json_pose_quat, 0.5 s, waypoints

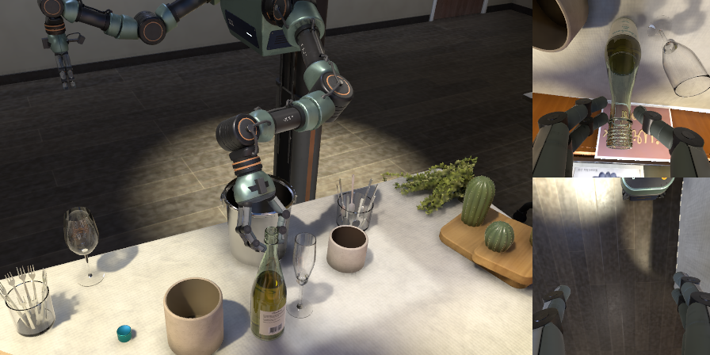R 657 -237 1045, 0 0 -100, 0 100 0, 126, tips 0 -75 146, 12 74 147, -12 74 147. L 426 766 1015, -4 57 -82, -100 -7 0, 32, tips 0 24 146, 12 -25 146, -12 -24 147. Camera 838 1494 1717, -40 -73 -55, -88 47 3
{"right": {"position": [0.657, -0.237, 1.045], "rotation": [0.001, 0.000, -1.000, 0.001], "gripper": 0.126, "thumb": [0.000, -0.075, 0.146], "index": [0.012, 0.074, 0.147], "middle": [-0.012, 0.074, 0.147]}, "left": {"position": [0.426, 0.766, 1.015], "rotation": [0.206, -0.699, 0.649, 0.220], "gripper": 0.032, "thumb": [0.000, 0.024, 0.146], "index": [0.012, -0.025, 0.146], "middle": [-0.012, -0.024, 0.147]}}

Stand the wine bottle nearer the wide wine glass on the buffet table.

{"right": {"position": [0.657, -0.237, 1.044], "rotation": [0.001, 0.000, -1.000, 0.000]}, "left": {"position": [0.426, 0.767, 1.015], "gripper": 0.022, "thumb": [0.000, 0.020, 0.145], "index": [0.012, -0.018, 0.147], "middle": [-0.012, -0.020, 0.146]}}
